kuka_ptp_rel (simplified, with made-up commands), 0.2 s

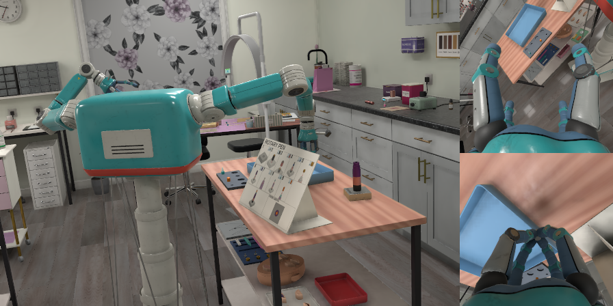R joints 48 105 -76 98 -76 59 60, 327 -604 136, 1 1 -100, -52 86 0, 4, tips 0 -7 121, 10 0 122, 0 10 122, -7 0 121. L joints 50 63 -5 113 -62 89 -101, 389 222 433, 9 -76 -64, -96 -23 14, 126, tips 0 73 123, 73 0 123, 0 -73 123, -73 0 123. Torso joints 533. Base. Camera -1762 -783 658, 95 24 -22, 22 -97 -9

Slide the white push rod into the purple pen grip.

R: PTP_REL {A1 -2.40, A2 3.59, A3 -0.99, A4 -4.01, A5 5.26, A6 -1.40, A7 -9.41}
R: GRIP(0.0)
L: PTP_REL {A1 0.04, A2 -0.02, A3 -0.05, A4 -0.02, A5 -0.03, A6 0.00, A7 0.01}
